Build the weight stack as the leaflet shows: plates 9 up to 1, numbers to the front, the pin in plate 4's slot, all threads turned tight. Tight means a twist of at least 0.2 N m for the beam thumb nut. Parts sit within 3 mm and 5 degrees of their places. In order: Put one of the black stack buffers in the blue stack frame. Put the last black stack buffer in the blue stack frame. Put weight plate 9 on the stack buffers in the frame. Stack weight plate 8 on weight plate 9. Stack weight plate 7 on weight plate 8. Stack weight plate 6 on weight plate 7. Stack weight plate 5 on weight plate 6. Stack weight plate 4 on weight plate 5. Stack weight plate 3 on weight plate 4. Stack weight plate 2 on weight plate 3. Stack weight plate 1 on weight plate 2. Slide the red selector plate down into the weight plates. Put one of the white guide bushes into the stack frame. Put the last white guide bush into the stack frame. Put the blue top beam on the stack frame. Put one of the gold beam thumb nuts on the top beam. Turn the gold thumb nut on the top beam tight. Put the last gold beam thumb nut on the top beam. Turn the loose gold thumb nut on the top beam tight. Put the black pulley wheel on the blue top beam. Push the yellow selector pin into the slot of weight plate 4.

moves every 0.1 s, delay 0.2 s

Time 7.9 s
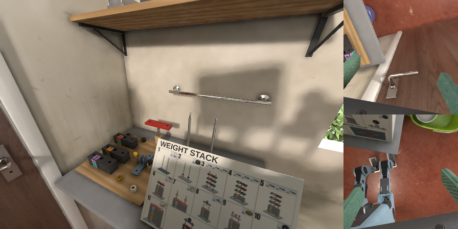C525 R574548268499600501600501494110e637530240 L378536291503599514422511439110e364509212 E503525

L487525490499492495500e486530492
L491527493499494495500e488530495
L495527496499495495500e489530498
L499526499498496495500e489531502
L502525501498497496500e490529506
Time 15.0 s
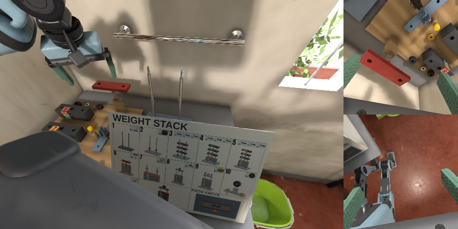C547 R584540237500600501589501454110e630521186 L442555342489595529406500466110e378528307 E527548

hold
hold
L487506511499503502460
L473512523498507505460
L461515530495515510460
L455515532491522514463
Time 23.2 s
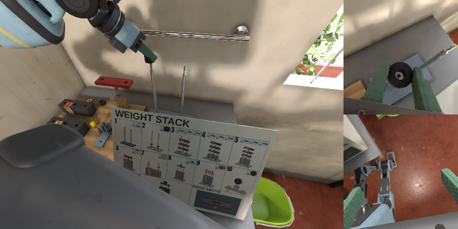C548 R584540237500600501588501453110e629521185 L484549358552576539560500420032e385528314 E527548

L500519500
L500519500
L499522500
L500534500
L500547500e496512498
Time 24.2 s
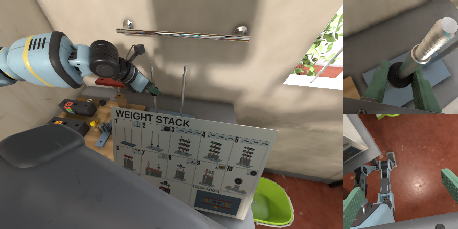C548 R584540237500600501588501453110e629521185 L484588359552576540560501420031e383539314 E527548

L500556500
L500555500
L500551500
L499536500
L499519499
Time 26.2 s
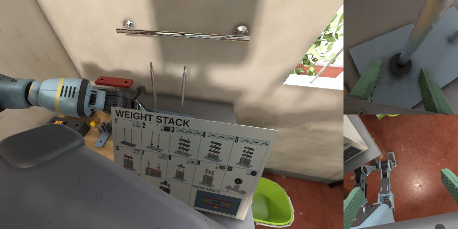C548 R584540237500600501588501453110e629521185 L479616354552575540560500420052e381548312 E527548

L461485483
L448487502499499500500
L443490520498491500500
L443494530497482502500
L443496533497475503500e490502480
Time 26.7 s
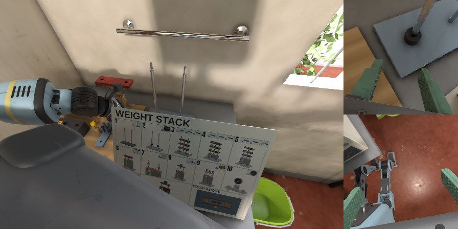C548 R584540237500600501588501453110e629521185 L456608351550576542564500424052e365546291 E527548

Re501502502 L442497534498469502500e493504485
L441497535500466501500e496503490
L441497536501466501500e498500496
L440502534502468500500e500501499
L443501533504471500500e501501500
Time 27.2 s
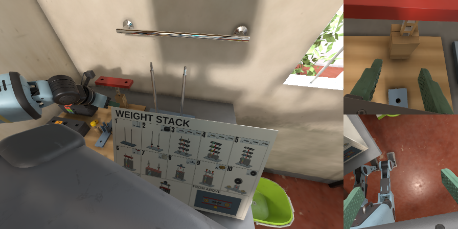C548 R584540237500600501588501453110e629521186 L421607371516578560597500475052e361547284 E527548

L453504526504481500500
L466507519502490500500
L481506510
L495501504
hold
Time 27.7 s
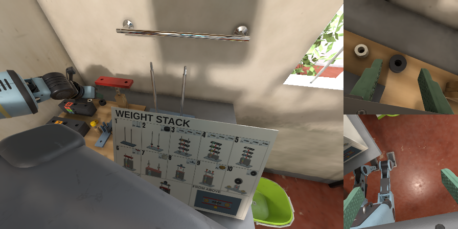C548 R584540237500600501588501453110e630522186 L403609381501576565600500499052e361547284 E527548

hold
hold
hold
L501514507501500500492
L501528515
L502534516
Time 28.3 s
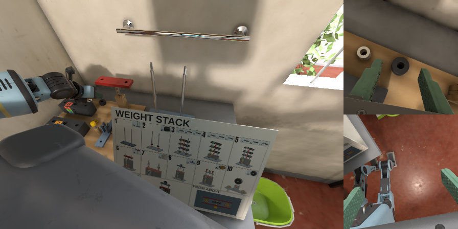C548 R584540237500600501588501453110e629522186 L403611383501575566600500499044e362547286 E527548

L502529514
L501517508
hold
hold
L500500499
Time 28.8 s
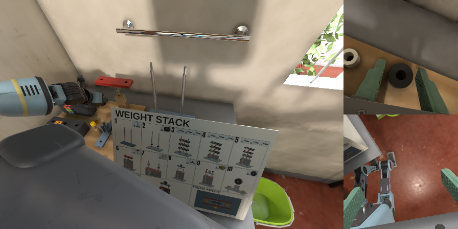C548 R584540237500600501588501453110e629522186 L403623388501575566600500499044e366547294 E527548

hold
L500500500500500500460
L500500500500500500460
L500500500500500500461
hold
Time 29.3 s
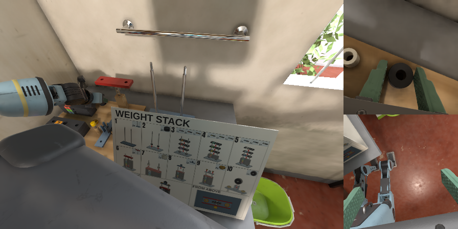C548 R584540237500600501588501453110e629522186 L403623388501575566600500499032e366547294 E527548

L500498499
L499490496
L498481492
L498476489
L498474489
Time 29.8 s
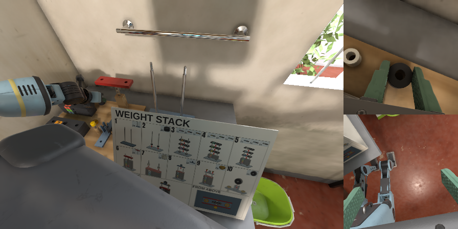C548 R584540237500600501588501453110e629522186 L403617386501575566600500499032e365547291 E527548

L498474489e493502482
L498473489e494504483
L499465494e495503487
L499456498
L500449500
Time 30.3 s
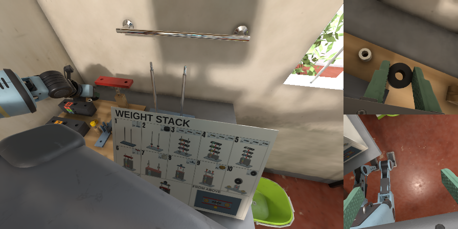C548 R584540237500600501588501453110e629522186 L402603381501575566600500499032e360548282 E527548

L500443501
L500439501
L500439500e503498508
L501439500499503501500e505498513
L503440500498507501500e507494518
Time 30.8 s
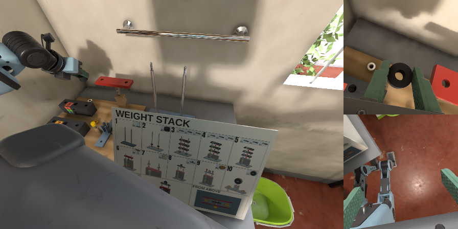C548 R584540237500600501588501453110e629522186 L402572381501575566600500499032e360547282 E527548

L514443497497512501500e509490521
L527450492496515502500
L542465487496517502500
L554481484497518501500
L559493482497520500500
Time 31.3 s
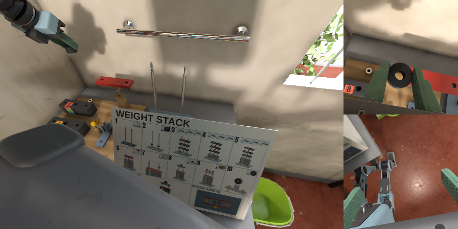C548 R584540237500600501588501453110e629522186 L416544377515579559596501473032e366541293 E527548

L561499482498521500500
L562501482498522499500
L562501481499522499500
L561500481500522499500
L561500480500522498500
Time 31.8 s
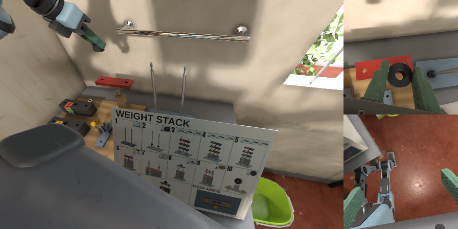C548 R584540237500600501588501453110e629522186 L449543366537581546578500438032e373537303 E527548

L560500481501521497500e520490519
L560500481502519497500e521488519
L560499481502518497500e526489522
L560499481502517497500e529491523
L560502482502515497500e530492522
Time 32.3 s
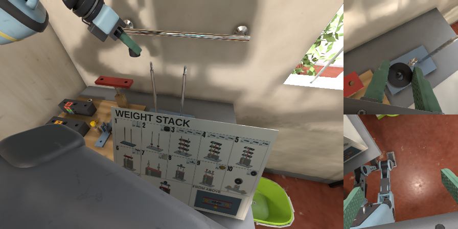C548 R584540237500600501588501453110e629522186 L479543356553578532553499415032e385531314 E527548

L556505483502512497500e533493521
L542510487e525496515
L527514492501502499500
L512510496
hold
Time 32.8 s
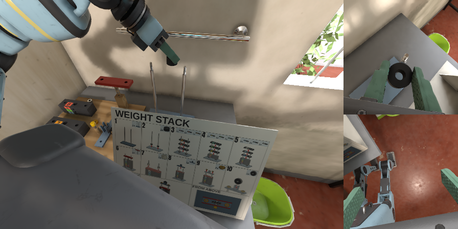C548 R584540237500600501588501453110e629522186 L505547348561576525537500407032e399528323 E527548

hold
L500500500
L502500501
L510501504
L518501507500499499500
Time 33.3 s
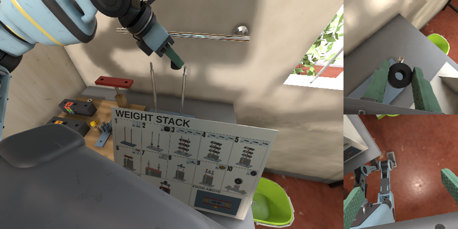C548 R584540237500600501588501453110e629522186 L506548348561575525537500407032e400528324 E527548

L518501507
L512502505
L505508503
L501514501
L500518500
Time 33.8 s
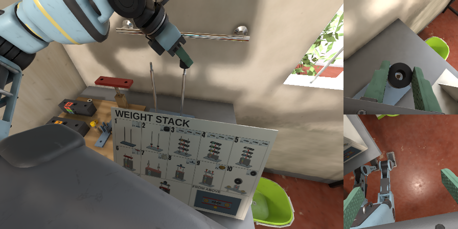C548 R584540237500600501588501453110e629522186 L513549351561575525538500407032e406528327 E527548

L500519500
L500519500
L500522500
L499534500e494511499
L500547500e494514499
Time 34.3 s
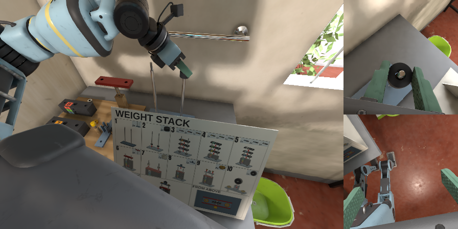C548 R584540237500600501588501453110e629522186 L513562351561575525538500407032e405533327 E527548

L500553500
L500556500
L500557500
L500555500500501499500
L500555500
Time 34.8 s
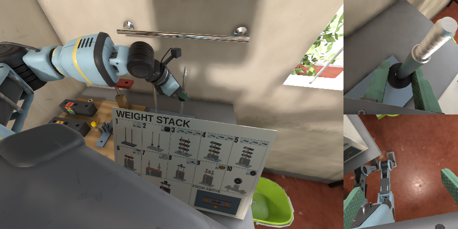C548 R584540237500600501588501453110e630522186 L513589351561575525538500408032e403544327 E527548

L500556500
L500554500e506521501
L500550500
L500535500
L500520500
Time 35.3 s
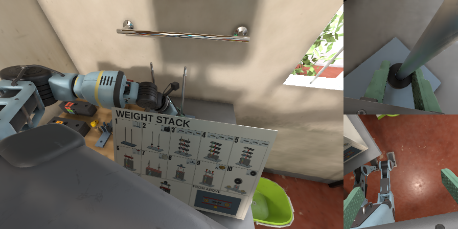C548 R584540237500600501588501453110e629522186 L513618351562575525537500407032e406556327 E527548

hold
L500504499
hold
hold
L500504499499500501521
L500503500
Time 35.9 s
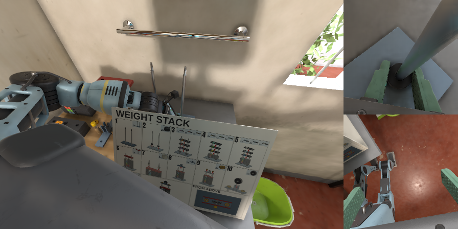C548 R584540237500600501588501453110e630522186 L513622351562574525537500407031e406559327 E527548

hold
hold
L499491499
L498476499
L497461499
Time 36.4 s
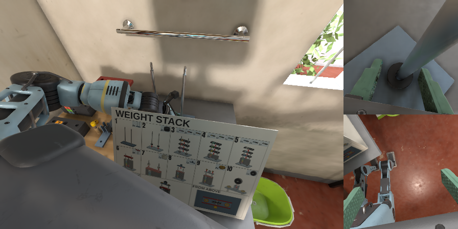C548 R584540237500600501588501453110e629522186 L513622351562575524537499407052e406558327 E527548

L498451500
L500445500
L500443500
L500442500
L500442500e501475500
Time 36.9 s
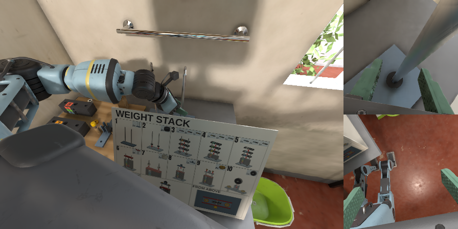C548 R584540237500600501588501453110e629522186 L512592351562575525537500407052e402547327 E527548

L500442500e502475500
Re499498498 L500442500e503476499
L500442500e506477500
L501442500e507476500
L493449498498497501500
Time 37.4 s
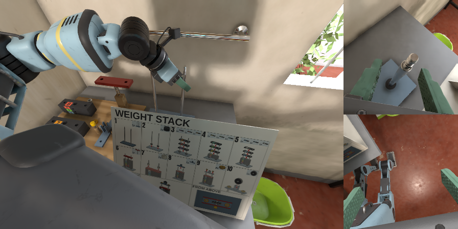C548 R584539237500600501588501453110e629521185 L512563350562575524537499407052e403534326 E527548

L480457496494492501500
L472474494488485502500
L471487494482477503500
L474496494478471504500
L477500494478469504500e499488496
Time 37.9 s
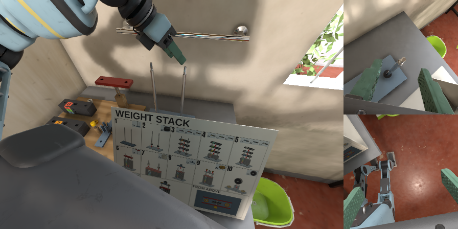C548 R584540237500600501588501453110e629521185 L502544348555580523556486419052e401526324 E527548

L478501495479468505500
L477500495481467506500
L477501495483466506500
L478500495485465506500
L478500494486465507500e501490497
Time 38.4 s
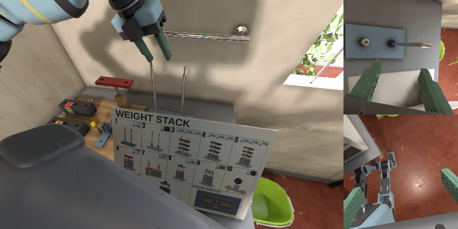C548 R584540237500600501588501453110e629521185 L489545345534592517592471475052e400521322 E527548

L476500494487465507500e500489496
L475499494489466507500e498492496
L474499493492467508500e497494496
L479500495494475506500e497495496
L490500497497489503500e498498498
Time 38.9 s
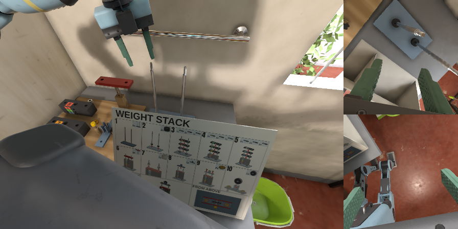C548 R584540237500600501588501453110e629521185 L476544342512599511590485541052e400517320 E527548

hold
hold
hold
B500499504
B500498516
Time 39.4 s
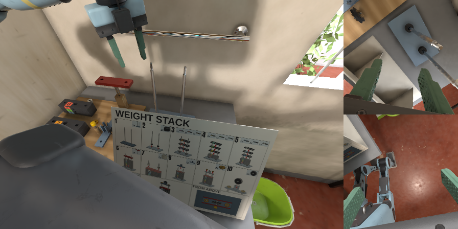C548 R584540237500600501588501453110e629521185 L473544341508599509586488550052e399516320 E527548

B500497532
B500495547
B501494558
B501493566
B501493568
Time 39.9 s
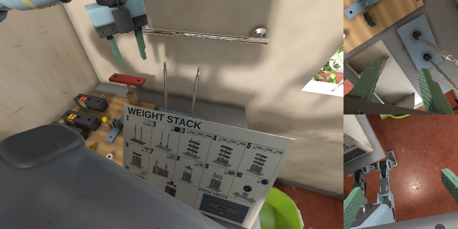C548 R584540237500600501588501453110e628521182 L473544341508599509586488550052e402516322 E527548

B501493567
B501493561
B501494551
B501496537
B500498521
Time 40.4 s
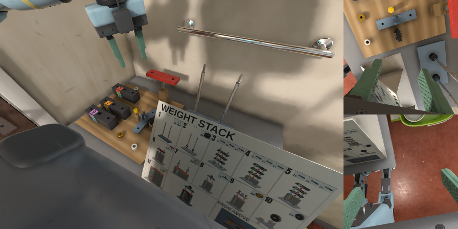C548 R584540237500600501588501453110e629521183 L474544341508599509586488550052e400516321 E527548

hold
hold
hold
hold
hold
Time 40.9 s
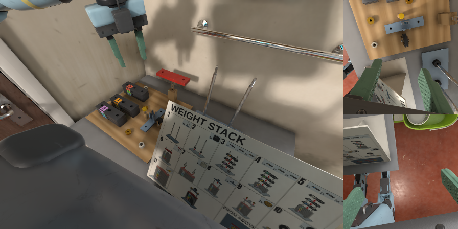C548 R584540237500600501588501453110e629521185 L474544341508599509586488550052e399516320 E527548

hold
L486512506500497501516
L471525512499494501500
L461533516498492501500
L458536517498490502500
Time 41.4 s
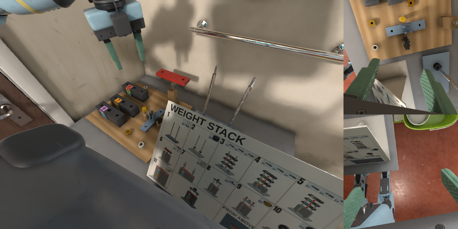C548 R584540237500600501588501453110e629521185 L467549344507599509584489554068e394520318 E527548

L458537517498489503500
L458537517498488504500
L458537517499488504500e479516484
L458537518499488503500
L459538517499488503500
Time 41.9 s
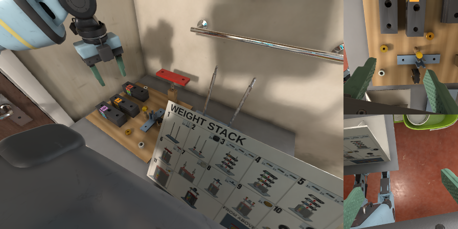C548 R584540237500600501588501453110e629521185 L442571354499600506570496572068e381532311 E527548

L461542515499489503500
L466545514500492502500
L471545513500495502500
L480541509
L489533505
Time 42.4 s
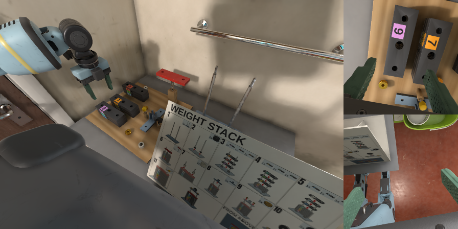C548 R584540237500600501588501453110e629521185 L425593362494600504558500581068e374540305 E527548

L496518501
hold
hold
hold
hold
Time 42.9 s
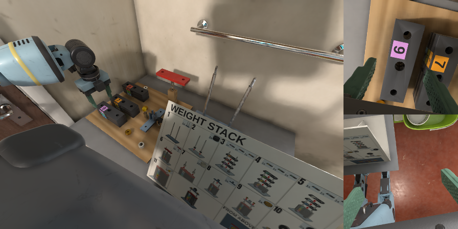C548 R584540237500600501588501453110e629521185 L422601363494600504558500582068e374542304 E527548

hold
L501516501
L501532501
L501537501500499500500
L501532501
L500520500
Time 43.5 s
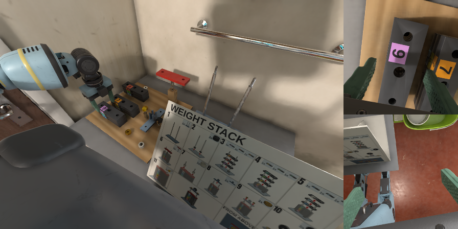C548 R584540237500600501588501453110e629521185 L422614363494600504557500582068e375544306 E527548

hold
hold
hold
hold
L500500500500500500460
L500500500500500500460
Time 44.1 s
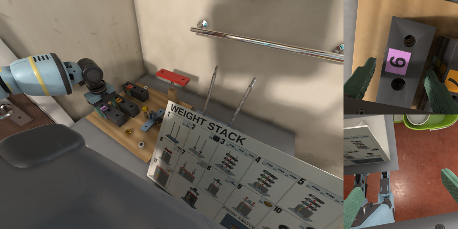C548 R584540237500600501588501453110e629521185 L422617363494600504557500582067e375544306 E527548

L500500500500500500460
L500500500500500500490
L500497500500500500490
L500485500500500500490
L502470500e497492498
L509458499
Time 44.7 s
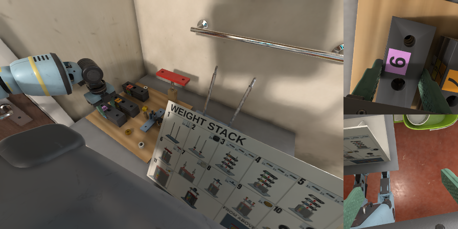C548 R584540237500600501588501453110e629521185 L422617363493600504557501582050e375544306 E527548

L517451497
L528450496501501500500
L539452495
L545456493
L548457493500501499500e525481521
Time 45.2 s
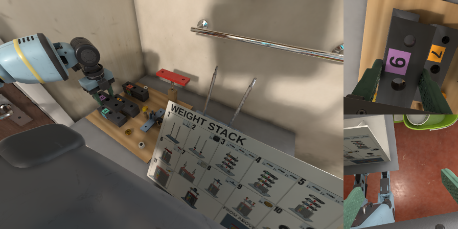C548 R584540237500600501588501453110e629521185 L431595362493600505558500582050e378539309 E527548

L549459493501501499500e527476519
L549460493
L549461492501501499500
L549460492
L549462492
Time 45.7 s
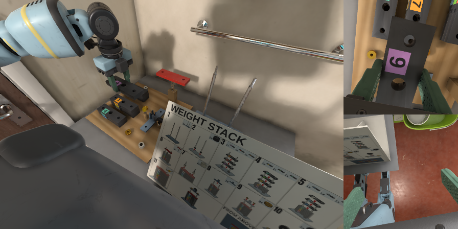C548 R584540237500600501588501453110e629521185 L459572357495600506559498581050e394527320 E527548

L550463492501501499500e541476513
L551464492e542474509
L552466492501501499500e545476507
L554471491e548479505
L555475491e552482503
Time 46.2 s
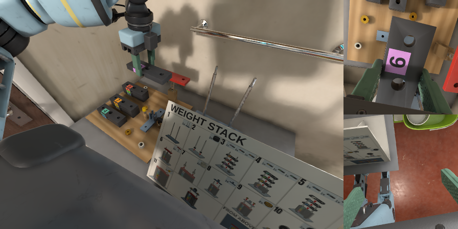C548 R584540237500600501588501453110e629521185 L484556353496600507560497580050e417515326 E527548

L557480491e553486500
L559485491501501499500e555488497
L559490490e557491494
L559495490e556495490
L559500491e559500487
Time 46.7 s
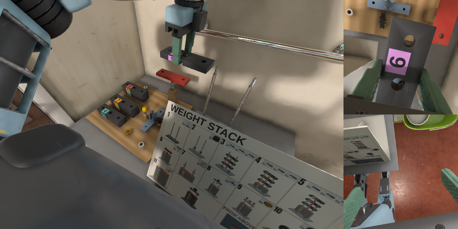C548 R584540237500600501588501453110e629521185 L515546348496600508561496579050e447508326 E527548

L557502491e558503484
L545507493e544505485
L529510496
L512507499
hold
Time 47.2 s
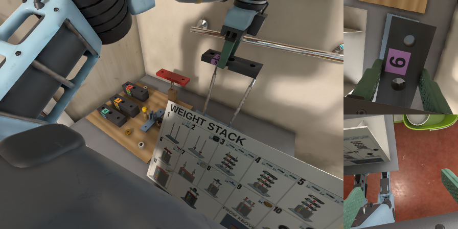C548 R584540237500600501588501453110e629521185 L543549344496600508561496579050e473510318 E527548

hold
L499497500
hold
L501498499500499499500
L501499499
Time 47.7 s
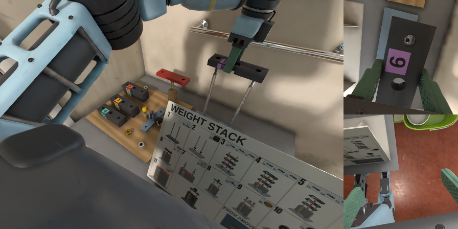C548 R584540237500600501588501453110e629521185 L545551343496600508561496579050e474510318 E527548

L500505499
L500511499
L499515500
L500515500
L500516499
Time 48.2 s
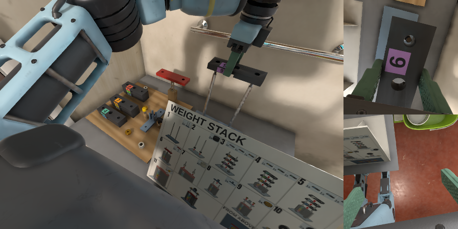C548 R584540237500600501588501453110e629521185 L545555343497600508560495580050e473513320 E527548

L500519499
L499530500e496513507
L499539499e496516508
L499546499e497520508
L500548500e500522507
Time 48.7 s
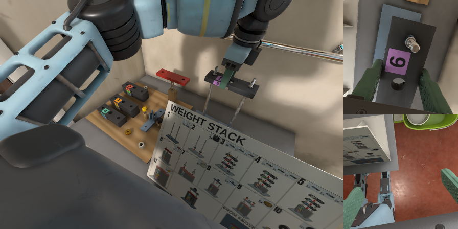C548 R584540237500600501588501453110e629521185 L545572343497600508560495580050e472520324 E527548

L500548500e500524506
L499548500e501524505
L499547500e502524504
L499549500e503527503
L500547500e504525501
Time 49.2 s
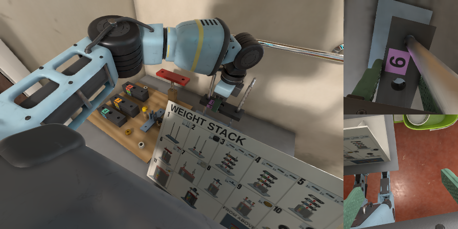C548 R584540237500600501588501453110e629521185 L545597343497600508560495580050e472534327 E527548

L500541500e505522499
L500529500e504516499
L500516500e502509499
L500505500e501503500
hold
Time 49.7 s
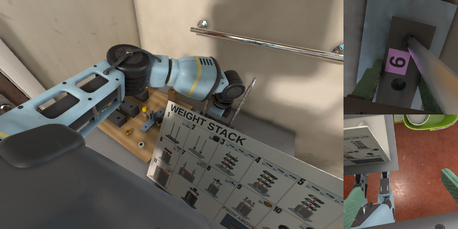C548 R584540237500600501588501453110e629521185 L545620343497600508560496580050e474545326 E527548

hold
hold
hold
L500501500
L500503500
L500504500
